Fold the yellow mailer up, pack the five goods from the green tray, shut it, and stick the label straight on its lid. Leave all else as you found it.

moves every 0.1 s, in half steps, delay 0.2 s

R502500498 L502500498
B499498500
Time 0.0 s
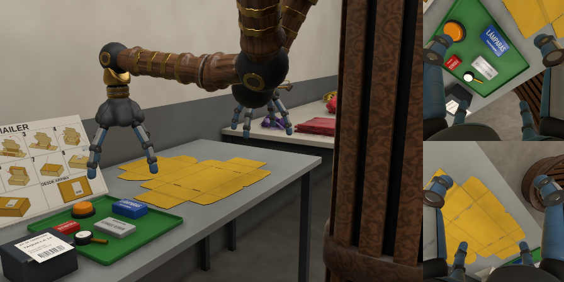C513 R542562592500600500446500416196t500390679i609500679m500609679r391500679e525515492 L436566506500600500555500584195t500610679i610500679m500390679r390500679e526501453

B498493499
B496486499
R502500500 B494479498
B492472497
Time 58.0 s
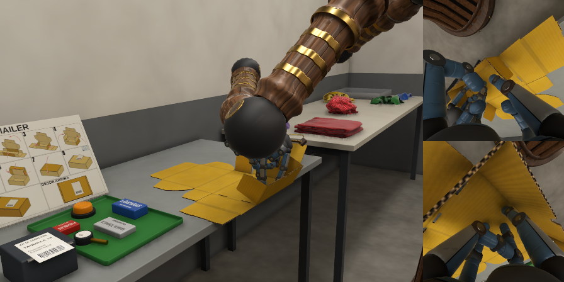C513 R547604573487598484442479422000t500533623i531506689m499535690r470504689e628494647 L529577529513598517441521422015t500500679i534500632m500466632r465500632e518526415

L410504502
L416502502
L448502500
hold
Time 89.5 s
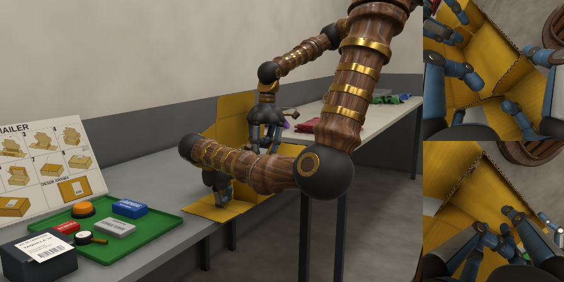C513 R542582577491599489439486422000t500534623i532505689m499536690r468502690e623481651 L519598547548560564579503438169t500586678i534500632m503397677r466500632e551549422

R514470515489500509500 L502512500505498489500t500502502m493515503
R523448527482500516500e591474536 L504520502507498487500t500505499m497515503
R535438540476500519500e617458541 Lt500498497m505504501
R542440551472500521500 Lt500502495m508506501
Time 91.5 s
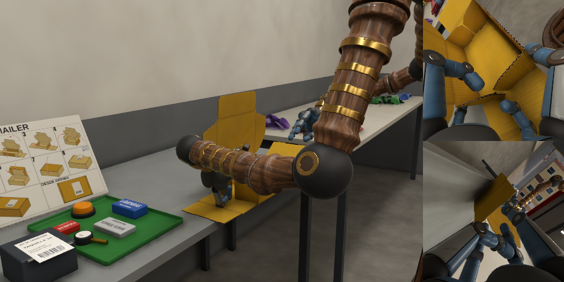C513 R588583635442537427478407470000t500534623i532505689m499536690r468502690e705514630 L519598548549558564579501439169t500591679i534500632m503402679r469500631e550549423

R457512443502500498500e493514491
R476490465e506500497
R483474474506500497500e515486506
R478462468509500493500
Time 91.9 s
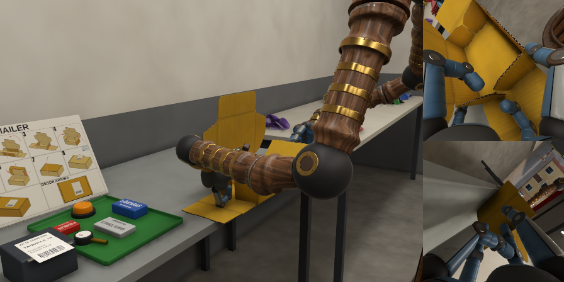C513 R580594626442537427478407471000t500534623i532505689m499536690r468502690e699521627 L519598548549558564579501439169t500591679i534500632m503402679r469500631e550549423

R471456461509500491500
R469458457509500491500
R467464456513500490500e501464528
R464468454517500488500e494452539
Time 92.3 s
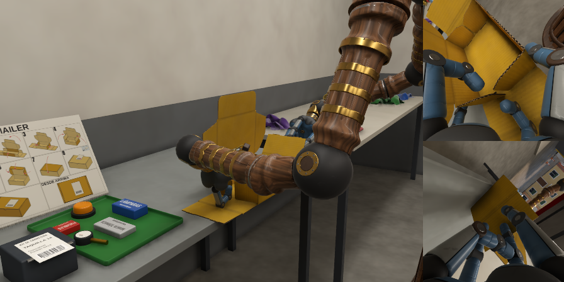C513 R576586619444543429474410466000t500534623i532505689m499536690r468502690e702516629 L519598548549558564579501439169t500591679i534500632m503402679r469500631e550549423

R464472452517500488500e483450544
R462478448517500488500 Lt500495500m495502500
R464482454518500486500 Lt500494500m492503500
R471484461520500484500 Lt500492501m490505500
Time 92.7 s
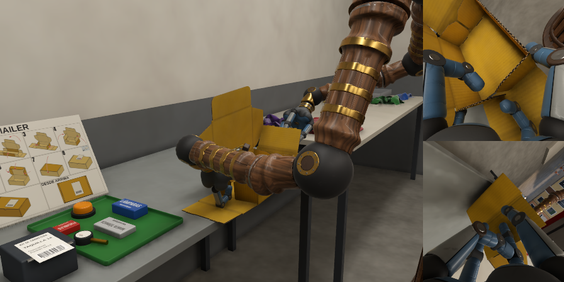C513 R568580610449556435466417456000t500533623i532505689m499533689r468502690e701507637 L519598547549558565579501439171t500592679i534500632m503401679r469500630e550549423

R474488465520500484500t500501499 L508518503t500491502m495508501
R474494465522500483500e428428555 Lt500490503m502512502
R473500461524500481500t500501500 Lt500489503m510514503
R474500465528500479500t500501499
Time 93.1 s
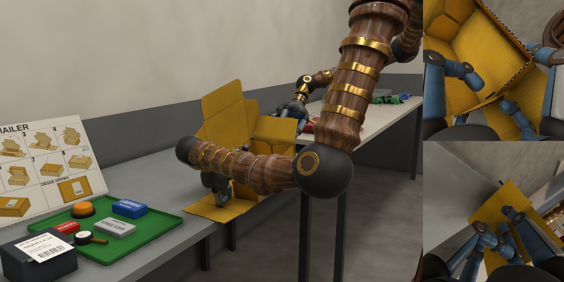C513 R562576602456570444457429445000t500533623i532505689m499530689r468502690e691494648 L519598547550558565579500439173t500592678i534500632m492399677r469499630e550549423

R471506459529500476500
R467514456529500476500
R464526448535500472500e357500503 Lt500495499m510507503
R459536442542500467500e341542480 Lt500494498m510510503
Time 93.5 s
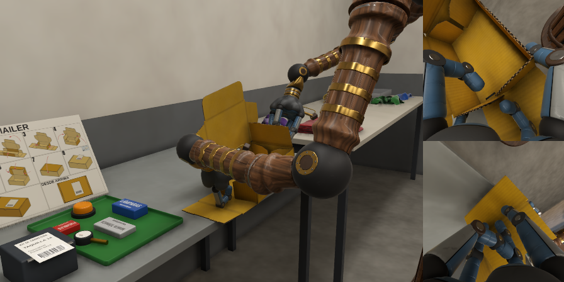C513 R559576597468586460447449432000t500531621i532504689m499516683r468502690e672478658 L519599548549560563579500439173t500592680i534500632m494399677r468499631e550549423

R457540443541500469500e347568461 Lm510511503
R472538467531502476500e391558460 Lt500494499m509514503
R486534482522502485500e424534469 Lt500493501m508515502
R494540487516500486500 Lt500493503m505513502
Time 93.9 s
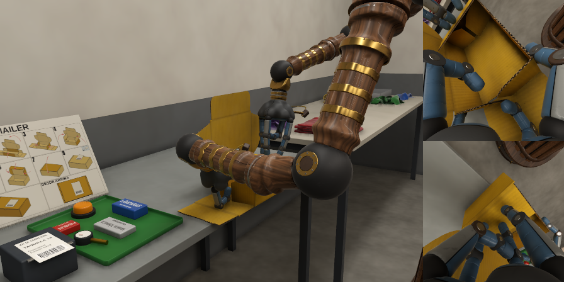C513 R551582588489598486440482422000t500533623i532505689m499533689r469500690e641483655 L518599547548560564579500439172t500591678i534500632m500400678r466499632e550548422

R497544492513498486500
R500540502511500489500
R507536507513500488500r499498500
R509534511515500488500
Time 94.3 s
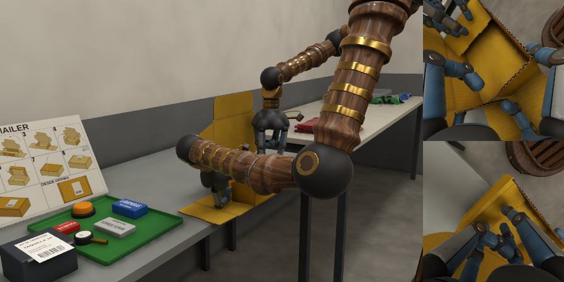C513 R549588585499600500438499421000t500534623i532505689m499535690r470504690e626488649 L518599547549559564579500439170t500592679i534500632m503402679r466499632e550548422

R507532511
R502532502498500500500r498498501
R498532496491500507500
R495534493487500510500
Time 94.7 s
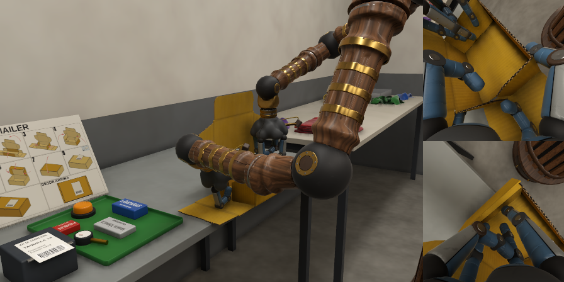C513 R550595587505600508439509422000t500533623i532506689m499535690r470504690e620490646 L518599547549559564579500439170t500592679i534500632m504402679r466499632e550548422

R495536493487500510500
R498540496e516522496
R500552496t500501502e505524491
R500552496t500501503e507526491 Lt500495500m494503500
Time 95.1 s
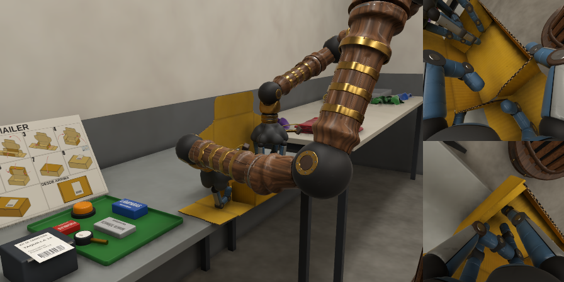C513 R549600586499600501438500421000t500534622i532505689m499536690r470504690e626494646 L518599547549559564579500439170t500592679i534500632m503402679r466499632e550548422

Rt500500502e511528491 Lm491504500
R499550494492500503500t500498501 Lt500495500m490506500
Rt500496502 Lm492509501
Lt500496501m496512502
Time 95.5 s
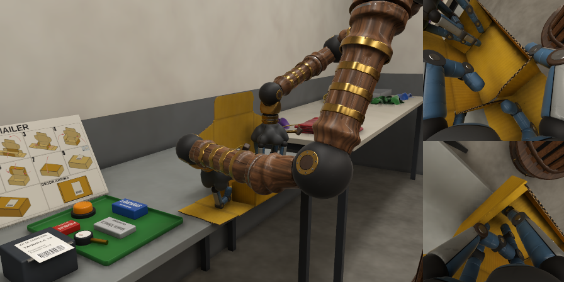C513 R549600586500600503438502421000t500536623i532505689m499539691r470504690e624494646 L519598547549559564579501438171t500590679i534500632m500400678r465499632e549548423

Lt500497502m500513503
hold
hold
R500536496488502503500
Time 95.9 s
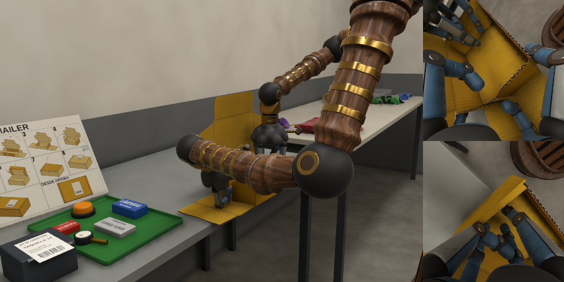C513 R549600586500600503438503422000t500534623i532505689m499537690r471504690e624494646 L519598547549559564579502438171t500591679i534500632m496400678r465500632e550548422

R498522496
R498510496492502503500 L511516505
R495500495496500502500t500502499 L514516502513496486500
R493500489498496500500t500504498 L516516500
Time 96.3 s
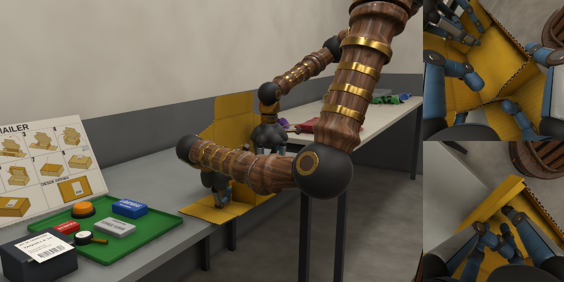C513 R549600586500600502437502422000t500533623i532505689m499536690r470504690e624494646 L518598547549559564579501438171t500592680i534500632m497401678r465500632e550548422

R492502485498494500500t500505497 L518516498513496488500
R492510487496496502500t500501498
R493518489495498505500 L512516501511496487500t500496499m503503501
Rt500499499 L510516501511496487500t500496498m506505501
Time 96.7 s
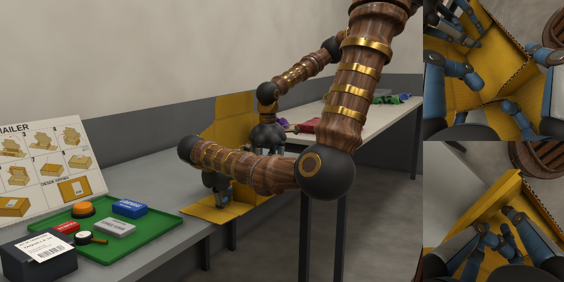C513 R547600584501600501439501421000t500535623i532505689m499538691r471503690e622494645 L519598547548559565579501439171t500591680i534500632m497400678r466499632e552549421

L510516501t500496498m508508501
Rt500500499 L502500500500500500500m508511502
Rt500500501 Lt500496501m506512502
Rt500500499 Lt500496503m501514502
